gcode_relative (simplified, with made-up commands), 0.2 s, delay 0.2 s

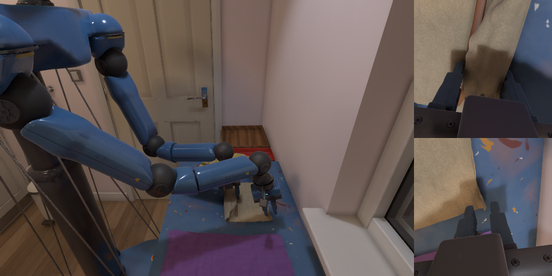R 665 -30 869, 24 0 -97, 97 0 24, 22. L 522 75 839, 11 1 -99, -99 -3 -11, 53. Base. Camera 494 -612 1504, -7 87 -48, 100 6 -5

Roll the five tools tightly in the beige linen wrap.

T2 G91 G1 X-0.6 Y-0.1 Z-0.5 A0.0 B1.7 C0.0 S46.7
